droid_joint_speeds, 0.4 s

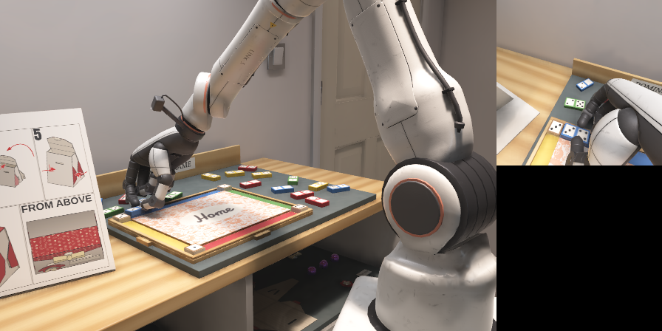R joints 27 19 108 40 34 -43, 655 -157 35, 6 41 -91, 92 -38 -11, 8, tips 24 44 155, 25 85 157, 9 62 94, -14 59 84, -31 58 76. Torso joints 449. Base. Camera 50 648 372, 39 -89 -24, -92 -40 -2

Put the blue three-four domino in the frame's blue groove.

[-0.01, 0.03, -0.01, 0.02, -0.02, -0.01, 1.00, 0.000, 0.000, 0.000, 0.000, 0.000, 0.000, 0.000, 0.000, 0.000, 0.000, 0.000, 0.000, 0.000, 0.000, 0.000, 0.000, 0.000, 0.000, 0.000]
